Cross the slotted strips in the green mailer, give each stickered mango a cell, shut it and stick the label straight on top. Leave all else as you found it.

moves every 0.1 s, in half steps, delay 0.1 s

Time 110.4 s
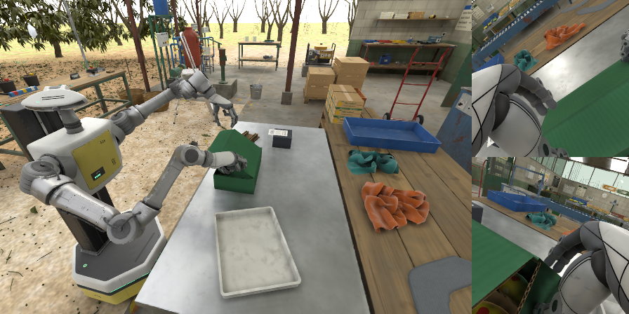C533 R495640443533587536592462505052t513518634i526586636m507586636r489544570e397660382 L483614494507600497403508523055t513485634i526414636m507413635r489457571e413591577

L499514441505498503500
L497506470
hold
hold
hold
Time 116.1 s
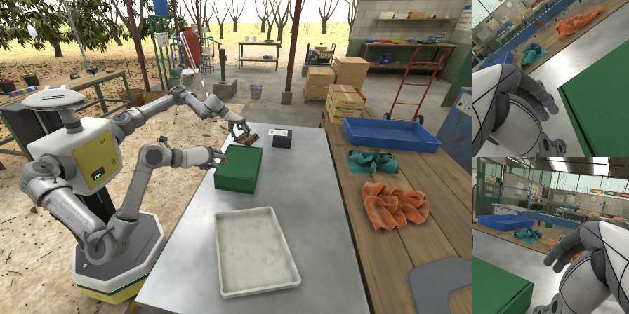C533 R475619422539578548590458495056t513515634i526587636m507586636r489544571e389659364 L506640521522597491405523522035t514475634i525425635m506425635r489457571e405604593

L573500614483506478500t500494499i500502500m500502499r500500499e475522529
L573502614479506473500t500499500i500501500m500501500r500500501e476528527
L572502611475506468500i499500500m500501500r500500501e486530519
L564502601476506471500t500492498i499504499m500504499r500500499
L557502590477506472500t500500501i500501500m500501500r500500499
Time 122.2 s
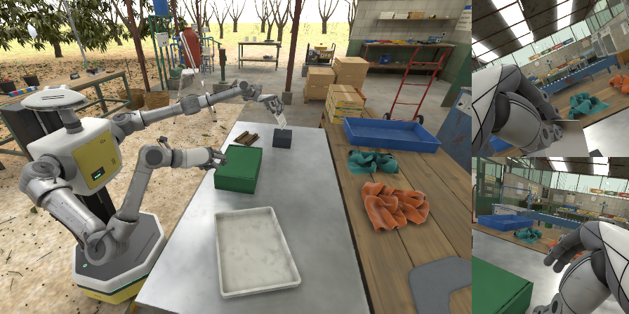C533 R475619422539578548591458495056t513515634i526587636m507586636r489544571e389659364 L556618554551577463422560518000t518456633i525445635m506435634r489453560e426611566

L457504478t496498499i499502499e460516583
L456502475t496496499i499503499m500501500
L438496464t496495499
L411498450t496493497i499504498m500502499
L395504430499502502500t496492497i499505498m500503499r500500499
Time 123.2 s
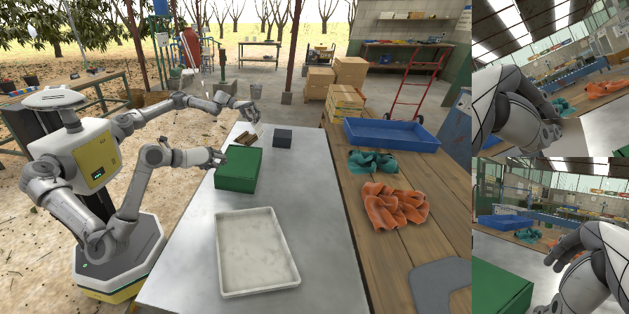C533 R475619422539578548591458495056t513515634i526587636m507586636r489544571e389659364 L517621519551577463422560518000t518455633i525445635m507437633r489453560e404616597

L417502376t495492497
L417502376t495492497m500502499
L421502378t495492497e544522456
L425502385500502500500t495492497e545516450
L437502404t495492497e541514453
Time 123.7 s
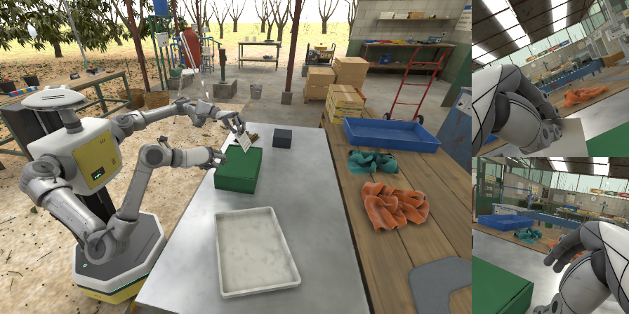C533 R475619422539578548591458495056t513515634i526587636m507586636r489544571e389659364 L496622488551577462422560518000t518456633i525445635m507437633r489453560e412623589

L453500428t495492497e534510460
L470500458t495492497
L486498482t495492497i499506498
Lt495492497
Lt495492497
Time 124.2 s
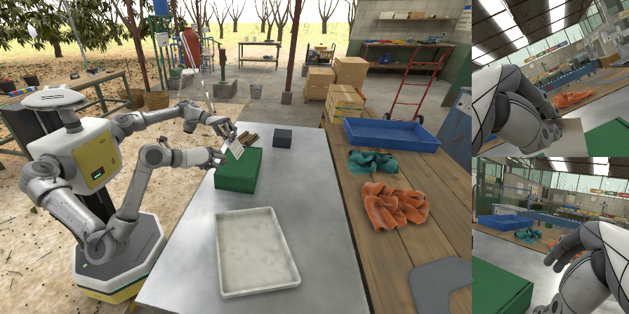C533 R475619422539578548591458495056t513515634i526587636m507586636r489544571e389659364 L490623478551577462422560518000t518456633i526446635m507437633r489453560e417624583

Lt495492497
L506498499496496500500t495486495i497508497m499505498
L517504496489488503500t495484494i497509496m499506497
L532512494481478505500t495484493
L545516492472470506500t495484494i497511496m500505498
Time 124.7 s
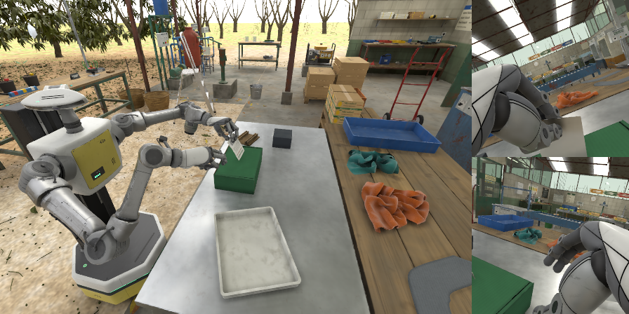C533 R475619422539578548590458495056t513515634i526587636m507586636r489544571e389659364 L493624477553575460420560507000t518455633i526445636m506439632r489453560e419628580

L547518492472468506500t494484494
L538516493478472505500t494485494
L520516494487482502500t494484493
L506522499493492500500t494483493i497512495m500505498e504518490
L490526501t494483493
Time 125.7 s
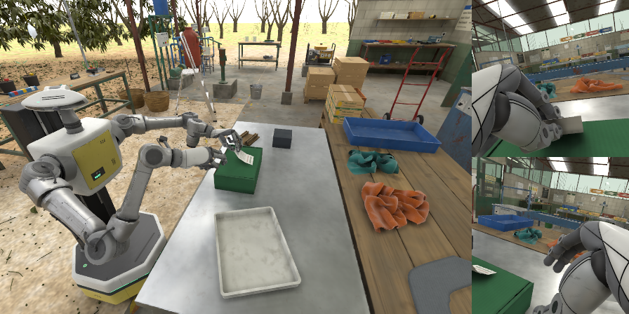C533 R475619422539578548591458495056t513515634i526587636m507586636r489544571e389659364 L496639477553574460416551482000t518455633i527446636m507439633r489453560e421640574

L490530501508502517500i499500500m500499500
L498512499514506518500t500501500i500499500
L504498498518510521500i500501500e511456490
L505496496518512521500t500499500i501498500
L506496494519512519500t500501499i501495500m500497500
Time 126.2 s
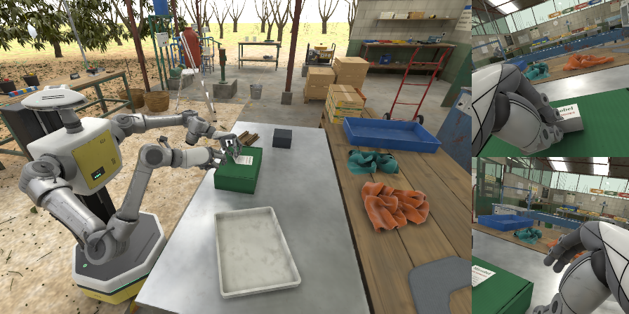C533 R475619422539578548590458495056t513515634i526587636m507586636r489544571e389659364 L495643477537587467407537493000t517458634i527445636m507438633r489453560e423634573

L506498494519512519500t499506500i501490499m500493501r500501502
L506496494519510519500t499504500i500494499m500496501
L504498493519510519500t499507500i499493500m500494501r500502504
L505498492517510518500t499505500i499495500m500496501r500501505
L505500492517510518500t498510500i499492500m500492501r500501506
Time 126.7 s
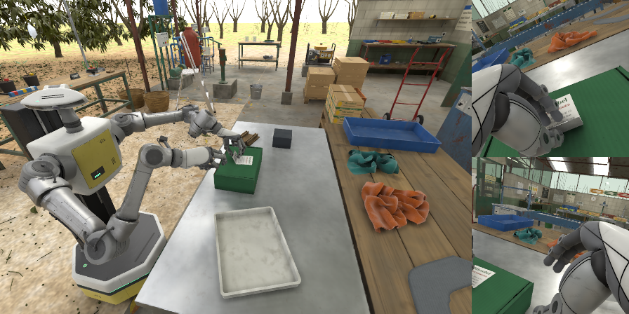C533 R475619422539578548591458495056t513515634i526587636m507586636r489544571e389659364 L497644476519596480402521507015t516465633i526436635m507431634r489455564e426625568

L505502492517510518500i499495500r500501506
L504502490517510518500t498510501i499493501m500492501
L505502492516510517500r500501503
L504502490516510517500t499509500i500493500m500493500
L504504490516508517500m500495500e513478461
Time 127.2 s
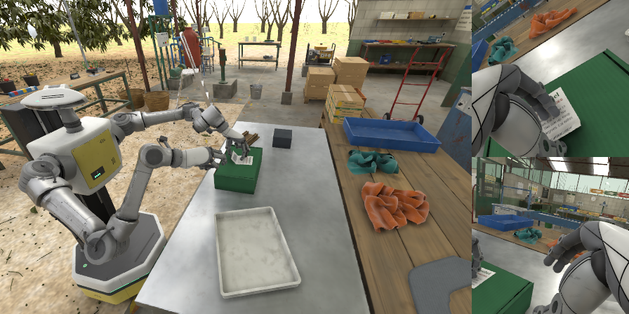C533 R475619422539578548591458495056t513515634i526587636m507586636r489544571e389659364 L498646475502600493402503518039t514478634i525426636m507421635r489457571e429619560

L504506490517508515500t499507499i500493500m500493500r500500501
L503504492513506510500t500503499i500496500
L500504496506502506500t499506499i500491500m500490501
Lt499509499i501486500m500487501
Lt499503501i501485501m500486501
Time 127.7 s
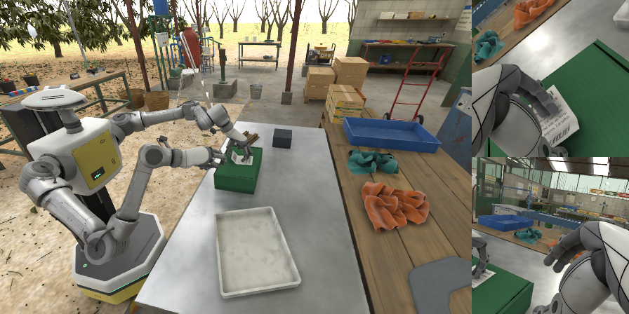C533 R475619422539578548590458495056t513515634i526587636m507586636r489544571e389659364 L498646474494600501403494523054t513486633i525419635m507413634r489457571e431615554

Lt500499501i501489501m500488501
Li500495501m500497502
Li500499500m500503501
Lt500499500i500502500m500504501
Lt500499500m500505500
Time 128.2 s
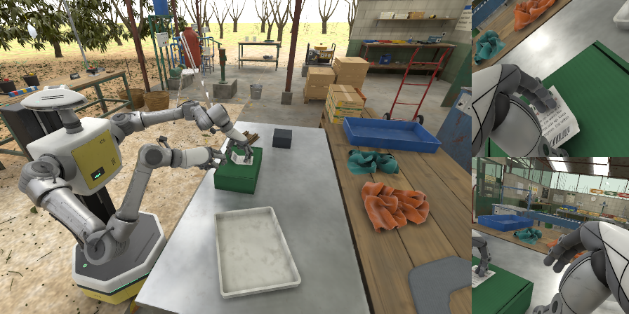C533 R475619422539578548591458495056t513515634i526587636m507586636r489544571e389659364 L498645474494600501403494522059t513485634i526413635m507408635r489457571e431615554

Lm500505500
Lt500497500i500502500m500502500
Lt501488499i500506500m500505500r500499498
Lt501479497i499511499m500508499r500500497
Lt501483497r500500497
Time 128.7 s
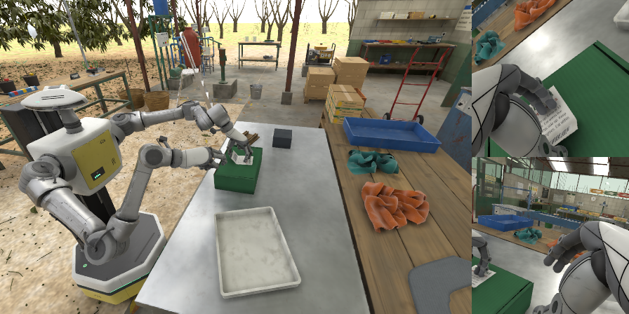C533 R475619422539578548591458495056t513515634i526587636m507586636r489544571e389659364 L498646474494600501403494522044t514475633i526415635m507415635r489456570e431615554

Lt500492498i499508499
Lt498507501i500498500m500498500r500500501
Lt497518502i501492501m500493501r500500502
Lt497519502i501491501m500492501r500500503
Li501490501m500494501
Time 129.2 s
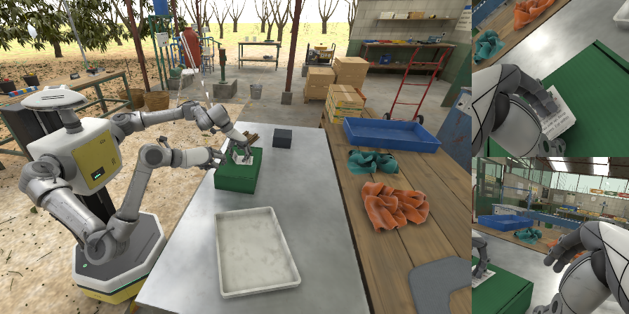C533 R475619422539578548590458495056t513515634i526587636m507586636r489544571e389659364 L498646474494600501403494522048t513481633i525418635m507415634r489457570e431615554

L502506501i501490501m500495501
Li500490500m500496501
Lt500501500i500491500
Li500491500m500496501
hold
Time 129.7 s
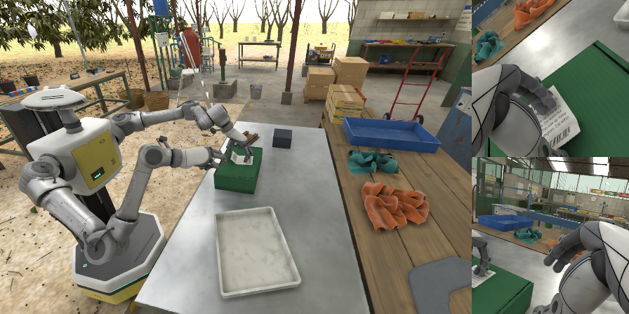C533 R475619422539578548590458495056t513515634i526587636m507586636r489544571e389659364 L498646474494600501403494522060t512487634i525410635m506412635r489457571e431615554

Lt500503500i501492500m501493501
Lm501493501
Li501493500m501492501
Li500496500
Lt499503500i500495500m500491501
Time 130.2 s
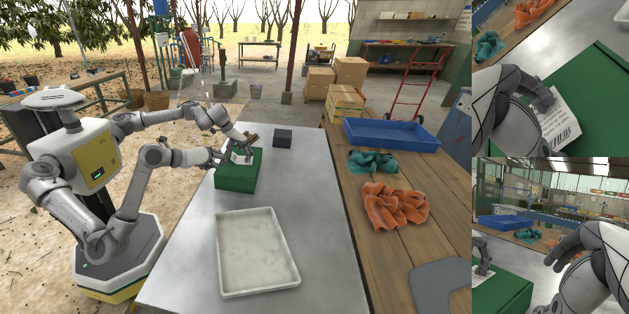C533 R475619422539578548590458495056t513515634i526587636m507586636r489544571e389659364 L498645474494600501403494522067t512489634i526404635m507409635r489457571e431615554

Li500495500m500490501
Li500496500
L502508501m500492501
Lt499503500i500497499m500489500
Li500497500
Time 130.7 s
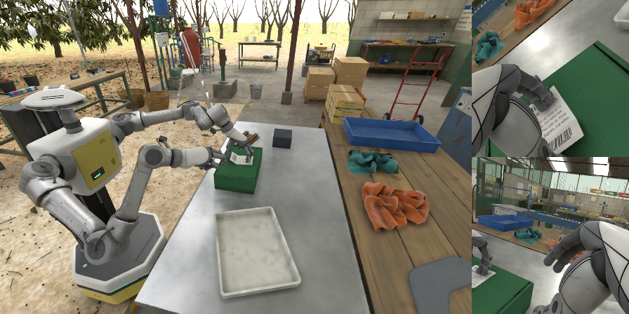C533 R475619422539578548590458495056t513515634i526587636m507586636r489544571e389659364 L499645474494600501403494522074t512493634i526401635m507405635r489457571e431615554

Lm500489500
Li500502500m500491501
Lt499503500i499500500m500490501
Li499501500
Lt499504500i500498500m500490501
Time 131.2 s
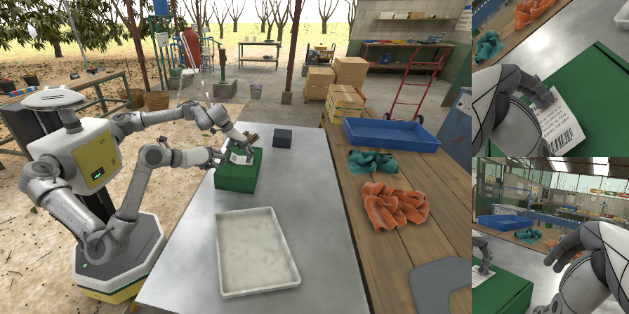C533 R475619422539578548590458495056t513515634i526587636m507586636r489544571e389659364 L498645474494600501403494522081t511497634i525399635m507399635r489457571e431615554

L502508501t499504500i500498500m500489500
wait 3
Lm501494501
hold
Lm501495501
L502508501m500496501
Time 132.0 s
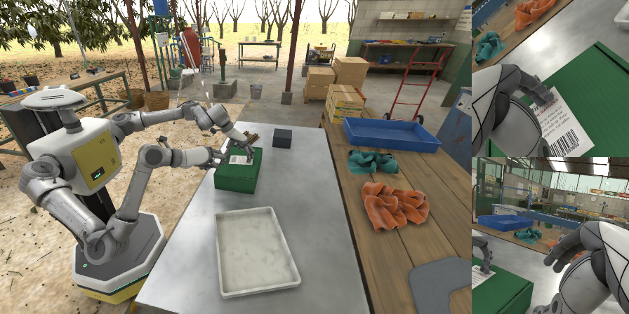C533 R475619422539578548590458495056t513515634i526587636m507586636r489544571e389659364 L499645474495600502403494522089t510501634i525398635m507394635r489457571e431615554

Lm500497501
L500508500
L488508504t499504500i500495500m500492500
L467508508t499507500i500493500m501488500
L449508513t499506500
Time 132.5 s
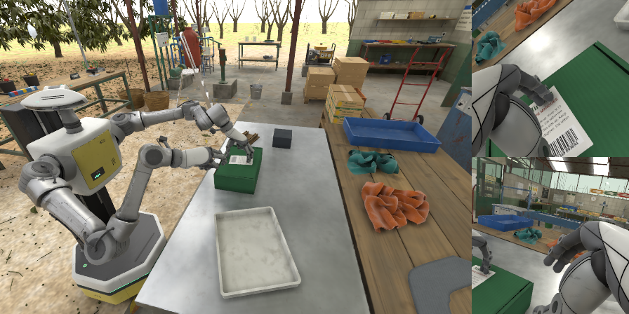C533 R475619422539578548591458495056t513515634i526587636m507586636r489544571e389659364 L496645475495600501403495522099t510505634i525393635m507386635r489457571e431615555

L441508515
L438506516m500505501
L437504515m500510502
L439504514m500512502e488496528
L447504514m500513502
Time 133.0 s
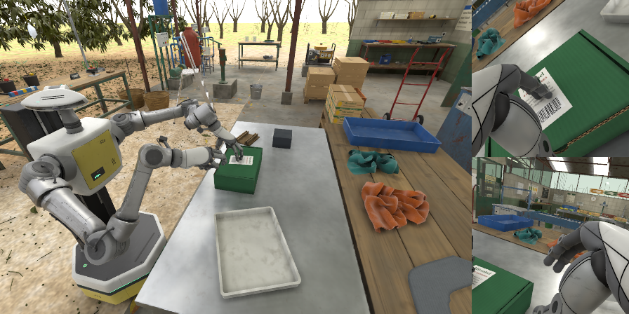C533 R475619422539578548591458495056t513515634i526587636m507586636r489544571e389659364 L481646478495600501403495522104t509508634i525391635m508383635r489457571e427615565

L460504511m499511501
L478504505m499509501
Lm499507501
hold
Lm500506501
L497492501t500503499i500497499m500502501
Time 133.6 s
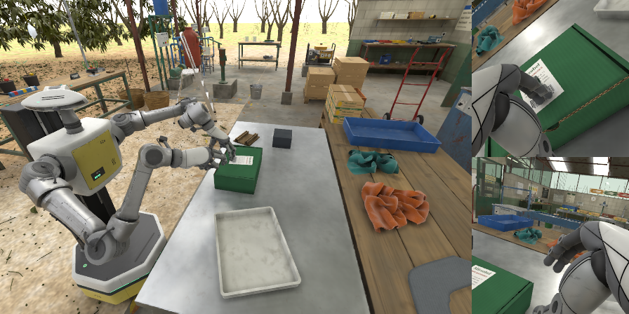C533 R475619422539578548591458495056t513515634i526587636m507586636r489544571e389659364 L476646479494600502403494522101t509508634i525391635m507390635r489457571e426615567

L497470501
L493446507497500498500i500497500m500497500
L485428521490500494500m500495500
L472420537482500487500m500495499
L463420548474500481500
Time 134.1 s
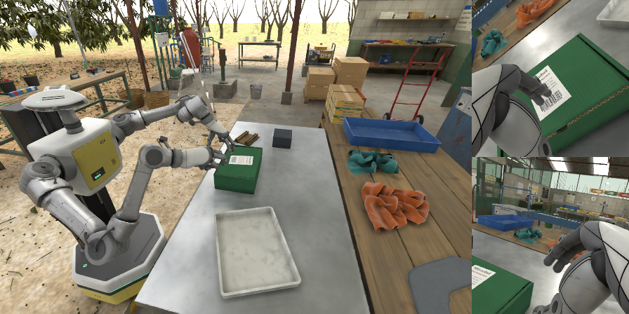C533 R475619422539578548591458495056t513515634i526587636m507586636r489544571e389659364 L475634482497600497403498523104t509510633i526387635m507389636r489457571e422610573

L465430549474502481500
L472448537481502486500
L483468520489500491500e473490533
L493486507
hold
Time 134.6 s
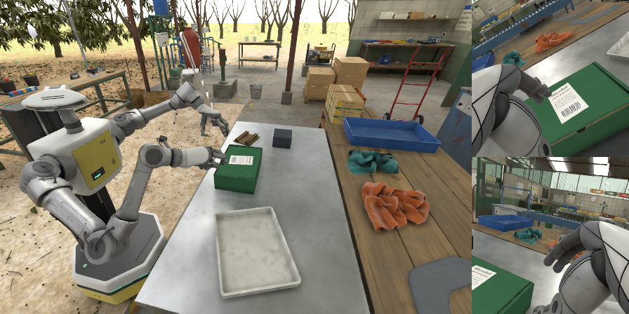C533 R475619422539578548591458495056t513515634i526587636m507586636r489544571e389659364 L469621490510598480404514522104t509510633i525387635m507387635r489457571e412607586

hold
hold
R480482495t499497500i500503500m500504500
R461466487t499494500i500506500m500507500
R449454483t498490500i500510500m500510500
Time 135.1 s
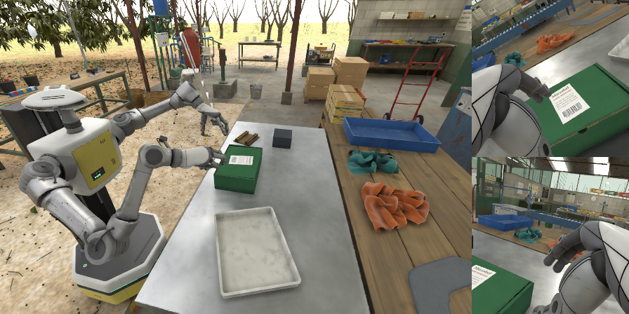C533 R473617422539578548590458495059t513514634i526588636m507588636r489544571e389658363 L469621491510598480404514522104t509510633i525387635m507387635r489457571e412607586

R448452482t498489500i500511500m500511500
R451458484t498489500i500511500m500511500
R459464486t498489500i500511500m500511500
R476478492t498489500i499511500m500511500
R490490496t499491499i499505500m500509500
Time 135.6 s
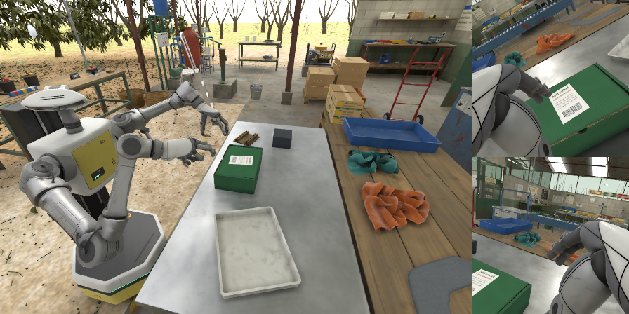C533 R462606418539578548590457495093t510497634i526606636m507605636r489544571e388653358 L469621491510598480404514522104t509510633i525387635m507387635r489457571e412607586

Ri500505499
hold
hold
hold
hold
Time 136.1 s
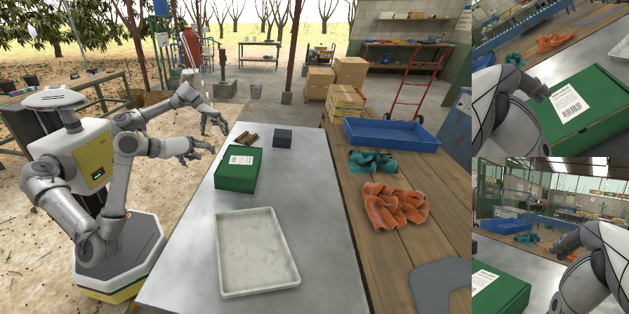C533 R461606418539578548591458495104t509490633i526613635m507612636r489544571e388653358 L469621491510598480404514522104t509510633i525387635m507387635r489457571e412607586

hold
hold
hold
hold
hold
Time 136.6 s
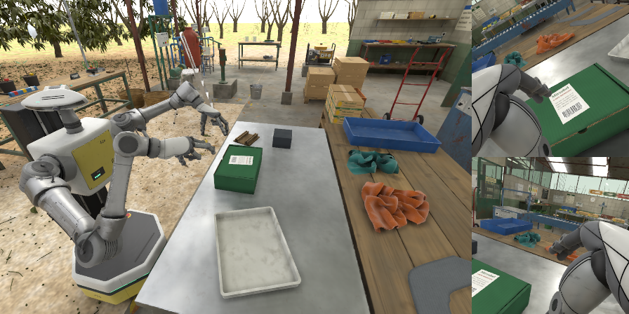C533 R461606418539578548591458495104t509490633i526613635m507612636r489544571e388653358 L469621491510598480404514522104t509510633i525387635m507387635r489457571e412607586

done
